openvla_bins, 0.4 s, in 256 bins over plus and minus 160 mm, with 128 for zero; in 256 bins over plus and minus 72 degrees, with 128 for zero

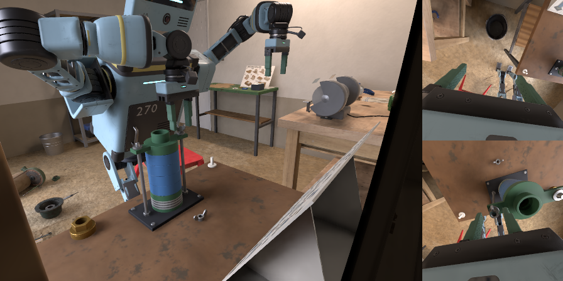R -86 -47 677, 4 94 34, -70 27 -66, 44. L 257 -272 942, 3 94 34, -68 27 -68, 110. Base. Camera 422, -2 -94 -34

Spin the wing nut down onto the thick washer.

127 117 151 128 128 128 101 128 128 128 128 128 128 255 128 128 128
